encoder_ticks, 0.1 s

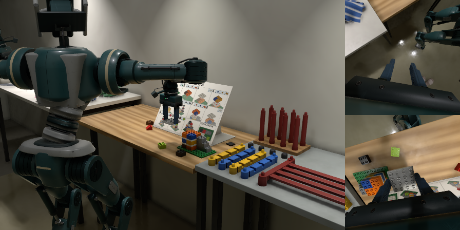R joints 58 97 -70 134 -96 78 70, 280 -370 120, 0 1 -100, 52 85 1, 63. L joints 98 102 -70 98 114 -113 -70, 284 501 322, 9 -33 -94, -97 -24 -1, 40. Torso joints 338. Base. Camera -1185 -809 584, 92 27 -28, 28 -96 -1
2706,3149,1249,3575,959,2941,2847,63,3165,3207,1257,3168,3345,767,1254,40,338,0,0,2048

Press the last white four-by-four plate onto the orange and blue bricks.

2719,3252,1197,3532,987,2885,2708,53,3166,3205,1259,3167,3346,764,1256,40,337,0,0,2048
